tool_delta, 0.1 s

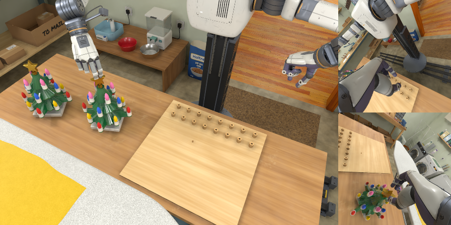R -264 572 710, 0 100 -1, 43 -1 -90, 26, tips 15 26 125, 24 67 125, 6 67 125, -10 40 66, -22 39 60. L 415 540 627, 0 100 0, 42 0 -91, 10, tips 15 -29 124, 15 -65 125, 6 -43 74, -10 -40 66, -22 -39 60. Base. Camera 843, 0 74 67, 100 0 0

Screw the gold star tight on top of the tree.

R500500509500500500501t500500500i500500500m500500500r500500500l500500500 L500500500500500500499t500500500i500501500m500500500r500500500l500499500 B500500500
